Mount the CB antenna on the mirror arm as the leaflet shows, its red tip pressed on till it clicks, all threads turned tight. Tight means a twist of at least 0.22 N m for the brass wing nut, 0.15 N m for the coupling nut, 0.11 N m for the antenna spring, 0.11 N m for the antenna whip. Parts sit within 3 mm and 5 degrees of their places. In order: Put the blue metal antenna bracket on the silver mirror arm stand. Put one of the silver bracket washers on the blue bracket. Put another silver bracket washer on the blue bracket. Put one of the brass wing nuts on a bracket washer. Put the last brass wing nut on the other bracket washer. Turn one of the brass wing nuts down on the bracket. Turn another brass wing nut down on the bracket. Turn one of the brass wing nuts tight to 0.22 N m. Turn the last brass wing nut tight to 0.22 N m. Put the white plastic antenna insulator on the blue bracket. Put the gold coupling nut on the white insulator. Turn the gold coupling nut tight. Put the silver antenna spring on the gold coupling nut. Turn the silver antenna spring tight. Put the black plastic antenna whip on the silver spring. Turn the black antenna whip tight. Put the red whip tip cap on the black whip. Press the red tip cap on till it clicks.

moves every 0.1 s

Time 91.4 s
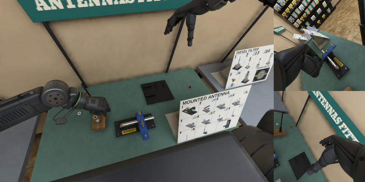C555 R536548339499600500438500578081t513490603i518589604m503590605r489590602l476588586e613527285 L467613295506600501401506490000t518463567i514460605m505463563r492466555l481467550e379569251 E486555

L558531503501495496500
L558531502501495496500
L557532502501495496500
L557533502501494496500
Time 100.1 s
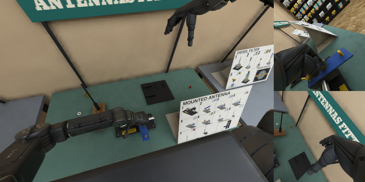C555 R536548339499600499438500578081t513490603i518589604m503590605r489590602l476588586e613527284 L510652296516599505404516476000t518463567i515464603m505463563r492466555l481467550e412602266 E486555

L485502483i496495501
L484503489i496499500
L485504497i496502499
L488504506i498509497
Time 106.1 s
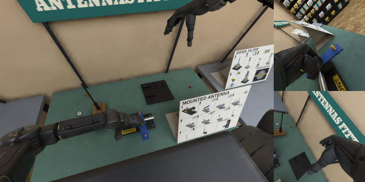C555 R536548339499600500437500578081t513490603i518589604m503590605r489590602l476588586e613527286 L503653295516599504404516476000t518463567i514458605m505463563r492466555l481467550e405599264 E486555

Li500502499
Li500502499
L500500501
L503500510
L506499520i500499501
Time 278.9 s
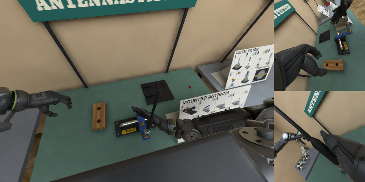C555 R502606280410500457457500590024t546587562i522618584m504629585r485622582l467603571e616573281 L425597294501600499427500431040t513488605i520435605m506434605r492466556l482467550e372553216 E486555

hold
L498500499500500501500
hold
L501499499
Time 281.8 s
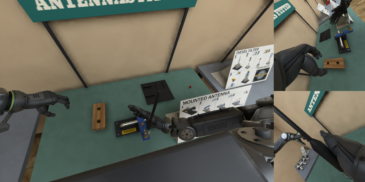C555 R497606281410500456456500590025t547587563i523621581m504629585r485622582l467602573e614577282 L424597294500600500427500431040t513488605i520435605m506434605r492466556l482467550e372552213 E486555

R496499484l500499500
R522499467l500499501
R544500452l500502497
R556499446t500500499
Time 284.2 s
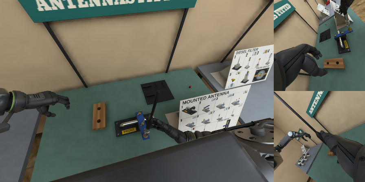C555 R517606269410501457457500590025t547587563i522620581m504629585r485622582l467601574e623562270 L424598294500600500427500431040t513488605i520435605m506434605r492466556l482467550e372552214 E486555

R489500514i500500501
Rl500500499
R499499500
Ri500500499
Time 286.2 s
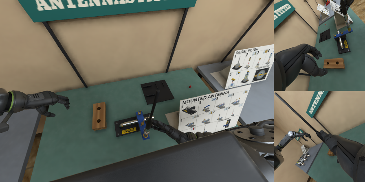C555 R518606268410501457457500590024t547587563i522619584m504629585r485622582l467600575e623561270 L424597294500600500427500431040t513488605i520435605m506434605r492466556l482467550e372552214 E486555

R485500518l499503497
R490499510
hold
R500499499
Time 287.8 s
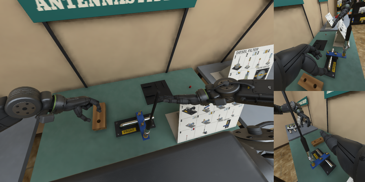C555 R536601293455571446423500564024t547587563i522618584m504629586r485622582l466603572e624535261 L458603291539588472443500418038t513486605i520435605m506435605r492466556l482467550e373564232 E486555

R505491540530481478500 L542507495489491482500
R504492540531481480500 L542507495489491481500
R504493541533482482500 L542507495490491481500
R504493543533482484500 L542507495490491481500
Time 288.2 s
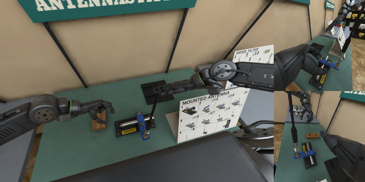C555 R538600307483593468411500546024t547587563i522618584m504629586r485622582l466603572e624539267 L473605290559574467451500413038t513486605i520435605m506435605r492466556l482467550e375572237 E486555

R504493545534482486500 L543507494490492481500
R504493545532483488500 L544507493491492480500
R504495533523488491500 L546507493491491480500
R502497518 L548508492492491480500
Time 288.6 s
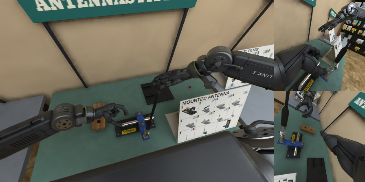C555 R540598321499600497404500529024t547587563i522618584m504629586r485622582l466603572e623551272 L488606288576555466460500409038t513486605i520435605m506435605r492466556l482467550e380582241 E486555

R501498505505498498500 L552508490492491480500
R500499500 L555507487493491480500
L554504485495493485500
L548502485
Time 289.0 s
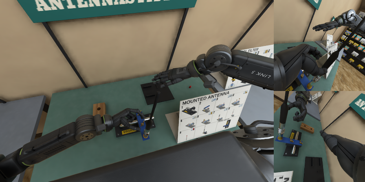C555 R540598322500600500404500529024t547587563i522618584m504629586r485622582l466603572e623552273 L506608284588536469467500406038t513486605i520435605m506435605r492466556l482467550e392600241 E486555

L533500490
hold
hold
hold
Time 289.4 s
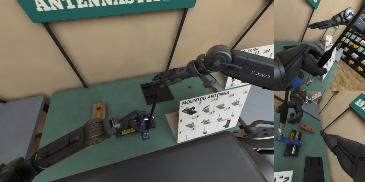C555 R540598322500600500404500529024t547587563i522618584m504629586r485622582l466603572e622552273 L512608283589534470468500405038t513486605i520435605m506435605r492466556l482467550e400608239 E486555

hold
hold
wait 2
R499499498 L499500498
hold
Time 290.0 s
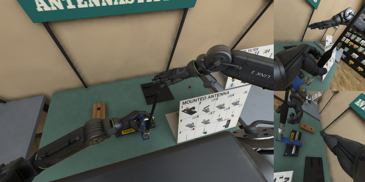C555 R540598322500600500404500529024t547587563i522618584m504629586r485622582l466603572e622552273 L512608282589535470468500405038t513486605i520435605m506435605r492466556l482467550e400609239 E486555

L498500497
hold
L499500498
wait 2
Lt499494500i500506500m500505500
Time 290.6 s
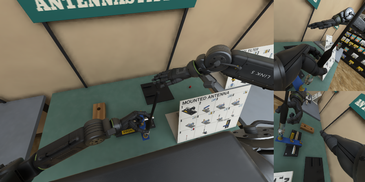C555 R540598322500600500404500529024t547587563i522618584m504629586r485622582l466603572e623552273 L512608282589535470468500405038t513486605i520435605m506435605r492466556l482467550e400608239 E486555

L499500499t499489500i500512500m500511500
L499500499500499499500t500488500i500513500m500512500
Lt500489500i499511500m500512500
Lt501492498i499503499m499502499r500500499
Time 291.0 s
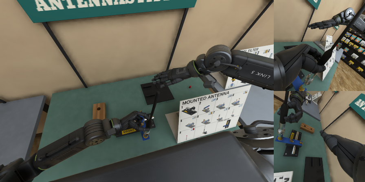C555 R540598322500600500404500529024t547587563i522618584m504629586r485622582l466603572e623552273 L512608282589534471469500405018t512477605i521446606m506446606r492466556l482467550e400609238 E486555

Lt502480492i498508496m499507496r500500498l500500498
Lt504468484i498513493m499512492
Lt504468484i498515494m499514493r500500497
Lt504467484i498517494m499516493l501500498
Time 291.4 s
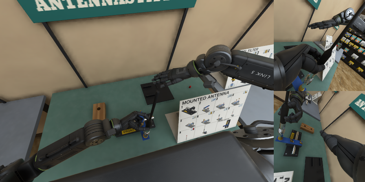C555 R540598322500600500404500529024t547587563i522618584m504629586r485622582l466603572e622552274 L512608282590534471469500405015t512474604i520447605m505446604r492466553l482467548e400609239 E486555

L499499500500502500500i497517494r500500498
L500499501501508500500t504468484r500500498l501499498
L500499501501515500500r500500498l500500498
L500500501500520500500
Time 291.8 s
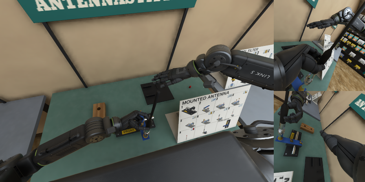C555 R540598322500600500404500529024t547587563i522618584m504629586r485622582l466603572e623553274 L512608282587534465462501407015t512475604i519447605m504447604r492466551l483466546e398606244 E486555

L500500502500522500500r500500498l500500498
L500500503499523501500
L500500503500523501500e504474541
L501499502500523501500i498515494m500513495r500499498l500499499
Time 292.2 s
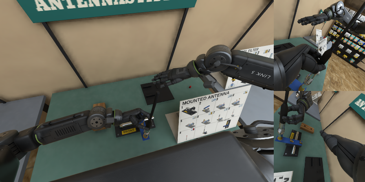C555 R540598322500600500404500529024t547587563i522618584m504629586r485622582l466603572e622552273 L512609282576534445441500419015t514476605i519449605m504448603r492466549l482466544e396593260 E486555

L501499502500524500500
L500499502500524500500
L501499502499524499500t501466483i498514495r500499499l500499499
L501499501499524499500
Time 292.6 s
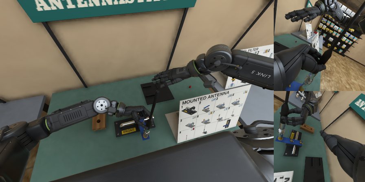C555 R540598322500600500404500529024t547587563i522618584m504629586r485622582l466603572e622552274 L512608283559535427422500437015t514476605i519449604m504448603r492465547l482465543e402594266 E486555

L501499501499524500500i498513495m501511497
L500498501500524500500
L500498501500524500500
L501498501500525500500t499465482m500510497r499499500
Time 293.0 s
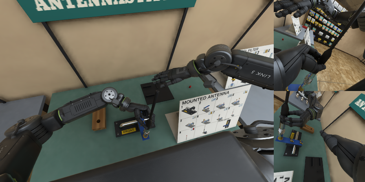C555 R540598322500600500404500529024t547587563i522618584m504629586r485622582l466603572e622553274 L512608282539534414409500459013t514475605i519450604m506448604r492465547l482465543e410596273 E486555

L500498503500523500500m499512495e531493526
L500498505500517500500
Lt500470484m499513494
hold
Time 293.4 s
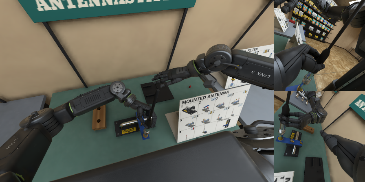C555 R540597322500600500404500529024t547587563i522618584m504629586r485622582l466603572e622553275 L512608282520534408402500478010t513472604i519451604m505448604r491464547l482465543e417594279 E486555

hold
hold
Lt499477490i499508497m499510496
Lt499492497i500503499m500504499
Lt500501500i500499500m500499500
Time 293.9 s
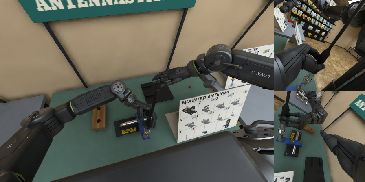C555 R540597322500600500404500529024t547587563i522618584m504629586r485622582l466603572e622553274 L513608282520534408402500479012t513474604i519451604m506448604r491464547l482465543e418594280 E486555

Lt500501500i500499500
L498499505t500500499i500498500m500498500
Lt499499499i500499500m500498500
Lt499503499i500495500m500494500r500501501l500501501
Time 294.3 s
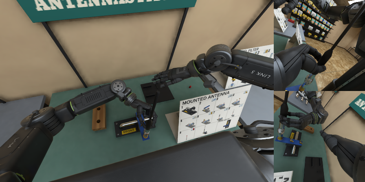C555 R540598322500600500404500529024t547587563i522618584m504629586r485622582l466603572e622553273 L512608283519534408402500479020t513478604i520446605m506445605r491464547l482465543e418594279 E486555

R499499497 Lt499510500i500488500m500489500r500500503
Lt499512500i500485500r500501503l500502504
Lt500508500i500491500m499494500r501502504
Lt500502500i500498500r500501505l501501505
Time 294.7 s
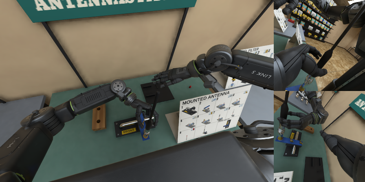C555 R540598322500600500404500529024t547587563i522618584m504629586r485622582l466603572e622552273 L512608283519534408402500479042t512488604i520433605m506435605r492466551l481467546e418594279 E486555

Lr500501504
Lr500500503l501500503
hold
Lr500500501l500500501
hold
L498499502
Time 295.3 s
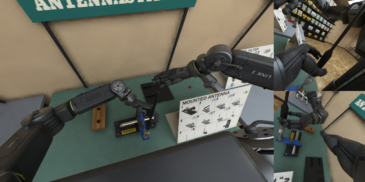C555 R540598321500600500404500529024t547587563i522618584m504629586r485622582l466603572e622552273 L512608283519534408402500479040t512487604i520435605m505434605r492466555l482467550e418594279 E486555

L493499516501500500500
L485500532504499500500e501486510
L470501535509496502500e484476508
L455502529514493504500e466473498
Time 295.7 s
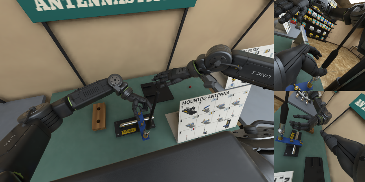C555 R540598321500600500404500529024t547587563i522618584m504629586r485622582l466603572e622552273 L507608292521539410403500477040t512487604i520435605m505434605r492466555l482467550e417590281 E486555

L445502517518491505500e453476486
L442503508520491506500e450479477
L444503502521491507500e451480472
L447502499520491507500e454479469
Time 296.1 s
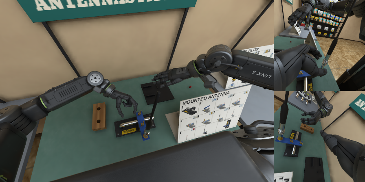C555 R540597321500600500404500529024t547587563i522618584m504629586r485622582l466603572e623552273 L489610296527560424406500467040t512487604i520435605m505434605r492466555l482467550e402583275 E486555

L450502498520491508500
L451503498519491508500e461484462
L452503497519491509500e465485460
L452503496519491510500
